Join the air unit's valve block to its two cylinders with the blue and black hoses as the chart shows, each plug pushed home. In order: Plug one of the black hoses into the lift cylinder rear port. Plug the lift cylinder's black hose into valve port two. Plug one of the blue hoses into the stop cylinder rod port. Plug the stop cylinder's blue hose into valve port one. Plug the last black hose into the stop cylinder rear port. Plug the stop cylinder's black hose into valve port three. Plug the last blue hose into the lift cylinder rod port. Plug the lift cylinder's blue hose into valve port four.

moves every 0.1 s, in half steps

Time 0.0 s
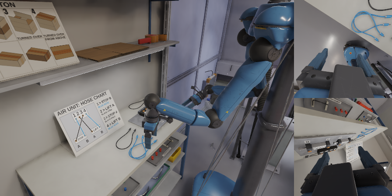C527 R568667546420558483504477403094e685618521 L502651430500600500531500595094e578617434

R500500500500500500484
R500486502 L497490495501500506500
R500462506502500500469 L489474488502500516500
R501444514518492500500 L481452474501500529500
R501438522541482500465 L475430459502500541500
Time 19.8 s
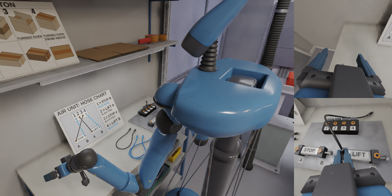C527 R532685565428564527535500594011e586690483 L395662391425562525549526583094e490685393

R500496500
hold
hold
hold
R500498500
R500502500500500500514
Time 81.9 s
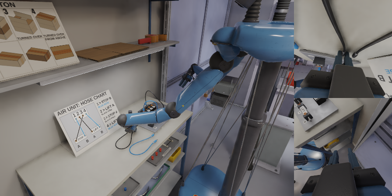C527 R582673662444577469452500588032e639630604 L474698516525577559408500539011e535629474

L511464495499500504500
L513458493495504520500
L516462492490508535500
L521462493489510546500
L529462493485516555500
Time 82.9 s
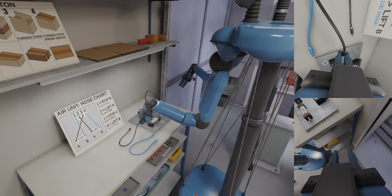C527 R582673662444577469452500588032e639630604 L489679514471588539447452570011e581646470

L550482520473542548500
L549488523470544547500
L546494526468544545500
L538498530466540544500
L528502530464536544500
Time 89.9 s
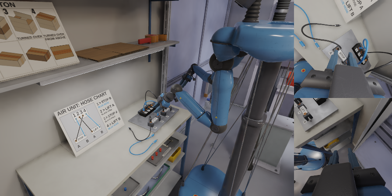C527 R582673662444577470452500588032e639630604 L509657520446579528484458589032e599646460

L454488491542454477500
L452492491540452478500
L451498492537452476500
L451502492535452477500
L450504490535450477500
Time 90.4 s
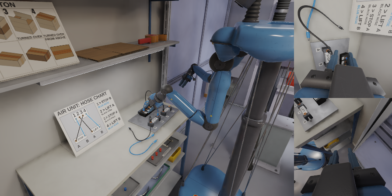C527 R582673662444577470452500588032e639630604 L496656518450580533438440551032e590647468

L450508490537450476500
L450512490537452474500
L450516490536454472500
L452520491536454472500
L455524493536456470500
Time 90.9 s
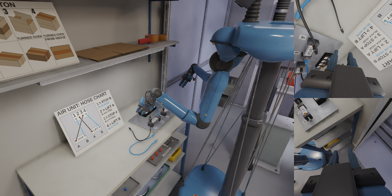C527 R582673662444577470452500588032e639630604 L482661516455580540412452496032e579646471

L459530492537458468500
L459536494539458466500
L464544495538460464500
L468554496536464464500
L472566497528474472500
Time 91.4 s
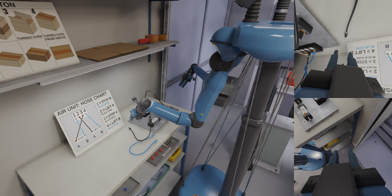C527 R582673662444577470452500588032e639630604 L472673515465577553412493453032e570645471

L481572497518484481500
L489560497
L498540499
L502520500500500500500
L502506500
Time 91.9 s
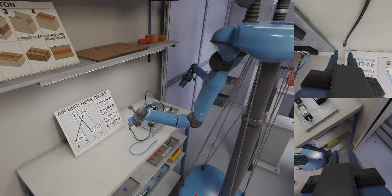C527 R582673662444577470452500588032e639630604 L470685514467576556414501448032e568644471

hold
hold
L488522511498500500493
L479542524
L480546526500498500500
L484540520
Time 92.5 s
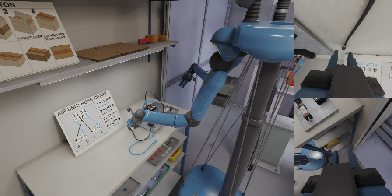C527 R582673662444577470452500588032e639630604 L466692518467577555415501448025e564643472

L490532511
L497524503
L502512500
L502502500
L500502500500500500475
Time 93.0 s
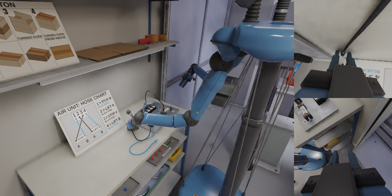C527 R582673662444577470452500588032e639630604 L465698520467577555415500448025e562643473

hold
hold
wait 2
L502502501
hold
hold
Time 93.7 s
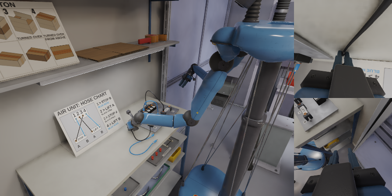C527 R582673662444577470452500588032e639630604 L465698520466577555415500447012e563643473

hold
L502480501
L503452503
L503418503500500502500
L505394505499502504500
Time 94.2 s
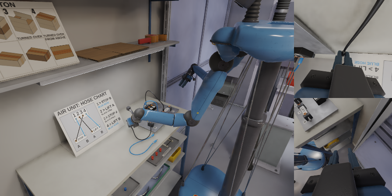C527 R582673662444577470452500588032e639630604 L465688520466576555415500447012e564643473

L508382508493504514500
L509378512488506526500
L512380516484508533500
L517384520483510537500
L523386527481514540500
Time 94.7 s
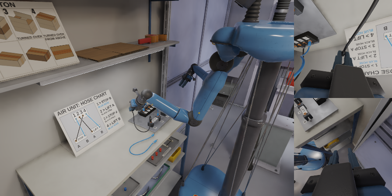C527 R582673662444577469452500588032e639630604 L469655524451572548415473454012e568644474

L529390534477516541500
L538396544473518542500
L549406554471520542500
L555420564467522541500
L562436573463524540500
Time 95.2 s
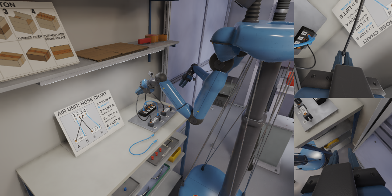C527 R582673662444577470452500588032e639630604 L480628537432561541429432482012e571645479

L566456582460528537500
L567478588456528532500
L567502593451526525500
L563522594445526520500
L553542590442526515500
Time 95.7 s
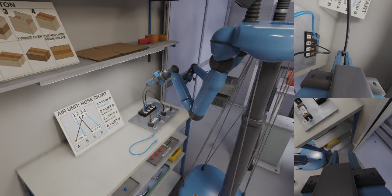C527 R582673662444577470452500588032e639630604 L499625561425557534452418533012e575643490

L544558584438522509500
L533572574435518506500
L524582564435516504500
L513590552434514500500
L502596541434510498500
